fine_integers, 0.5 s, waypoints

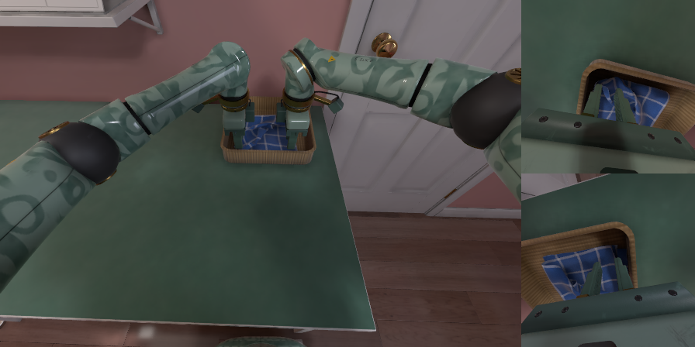R 613 -82 55, 8 0 -100, -100 0 -8, 24. L 617 59 53, 8 0 -100, 100 0 8, 24. Base. Head 0 52. Camera 179 0 458, 62 0 -78, 0 -100 0
61255,-8201,5547,-21785,21808,-896,2423,61730,5883,5345,21755,21847,905,2383,0,0,0,-9,9012

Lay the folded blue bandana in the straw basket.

62093,-8082,10098,-21240,21261,-1912,2954,61404,7909,11395,21224,21453,1799,2783,3,-25,-1,-9,9006
